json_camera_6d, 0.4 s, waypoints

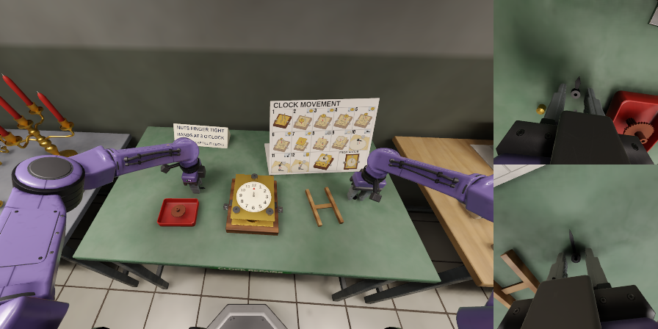R 423 122 785, 0 64 77, 100 6 -5, 34. L -199 88 815, 0 64 76, -4 76 -64, 34. Base. Head 0 50. Camera 695, 0 -64 -77
{"right": {"position": [0.423, 0.122, 0.785], "rotation": [0.074, -0.765, 0.640, 0.997, 0.059, -0.046], "gripper": 0.034}, "left": {"position": [-0.199, 0.088, 0.815], "rotation": [0.999, 0.026, -0.024, -0.035, 0.764, -0.644], "gripper": 0.034}, "base": [0.000, 0.000, 0.000], "head": [0.000, 0.874]}

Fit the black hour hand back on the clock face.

{"right": {"position": [0.423, 0.122, 0.785], "rotation": [0.075, -0.765, 0.640, 0.997, 0.059, -0.046], "gripper": 0.034}, "left": {"position": [-0.199, 0.088, 0.815], "rotation": [0.999, 0.032, -0.030, -0.044, 0.764, -0.644], "gripper": 0.000}, "base": [0.000, 0.000, 0.000], "head": [0.000, 0.873]}
